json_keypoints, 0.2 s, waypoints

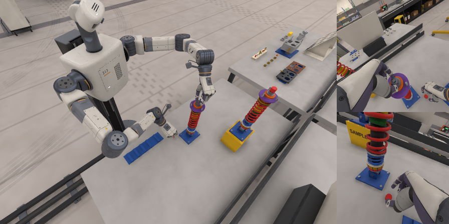R 517 34 56, 12 32 -94, 94 -34 1, 21, tips 15 22 124, 15 72 125, 6 43 74, -10 40 66, -21 39 60. L 611 102 369, -15 -21 -97, -84 54 1, 7, tips 15 -31 124, 15 -63 125, 7 -44 66, -10 -41 58, -21 -40 53. Base. Camera 721 -455 987, -28 54 -80, 87 49 3
{"right": {"points": [502.3, -4.2, 168.9, 497.8, 41.4, 56.2, 536.3, 27.3, 56.4], "thumb": [15.1, 21.6, 124.4], "index": [15.4, 72.0, 125.1], "middle": [6.2, 43.2, 74.5], "ring": [-10.1, 39.8, 66.4], "little": [-21.5, 39.0, 59.7]}, "left": {"points": [628.8, 127.5, 485.3, 599.7, 109.8, 369.4, 622.8, 95.0, 369.1], "thumb": [14.9, -31.2, 123.7], "index": [15.3, -63.4, 125.0], "middle": [6.7, -43.8, 66.1], "ring": [-9.9, -40.9, 57.8], "little": [-21.5, -40.2, 52.5]}, "base": [0.0, 0.0, 0.000]}

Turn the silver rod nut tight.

{"right": {"points": [502.2, -4.3, 168.9, 497.5, 41.4, 56.1, 536.4, 27.2, 56.3], "thumb": [15.2, 20.7, 124.4], "index": [15.2, 72.1, 125.0], "middle": [6.1, 43.3, 74.6], "ring": [-10.1, 39.9, 66.7], "little": [-21.5, 39.0, 59.1]}, "left": {"points": [638.5, 116.8, 485.3, 607.0, 110.2, 369.2, 617.1, 92.9, 369.2], "thumb": [15.9, -42.9, 120.4], "index": [17.0, -49.9, 120.7], "middle": [6.7, -43.8, 63.1], "ring": [-9.9, -41.9, 55.8], "little": [-21.3, -40.9, 51.6]}}
